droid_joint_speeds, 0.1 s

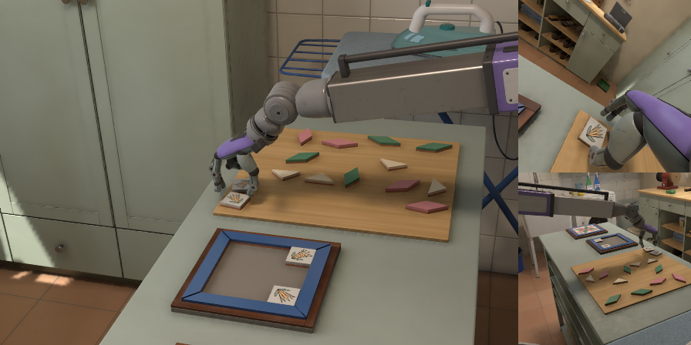R joints -3 77 252 -6 -41 10, 876 42 45, 0 -1 -100, 100 -6 0, 55, tips 15 13 122, 24 83 123, 7 82 123, -8 32 78, -18 32 70. Torso joints 706. Base. Camera 285 1260 814, 35 -80 -48, -92 -38 -4

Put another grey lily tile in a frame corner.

[0.00, -0.06, 0.011, -0.01, 0.06, 0.01, 0.41, 0.000, 0.000, 0.000, 0.000, 0.000, 0.000, 0.000, 0.000, 0.000, 0.000, 0.000, 0.000, 0.000, 0.000, 0.000, 0.000, 0.000, 0.000, 0.00]
